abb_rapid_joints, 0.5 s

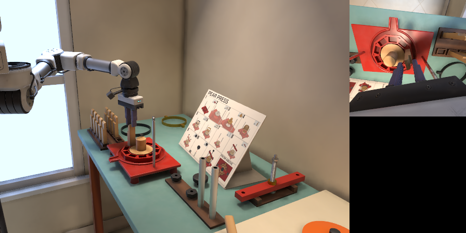R joints -65 101 88 120 80 87 108, 658 30 922, 1 1 -100, -28 96 1, 26. Torso joints 610. Base. Camera 228 -1065 1349, 48 82 -32, 87 -50 2
MoveAbsJ [-64.7,101.0,87.5,120.3,80.2,86.6,108.1], vmax, fine, tool0;
g_MoveTo 25.7;
Set_torso [610.2];
Set_base [0.0,0.0,0.0];

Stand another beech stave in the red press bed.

MoveAbsJ [-78.1,105.6,82.2,122.1,73.2,88.3,85.7], vmax, fine, tool0;
g_MoveTo 29.7;
Set_base [-0.2,0.2,0.0];
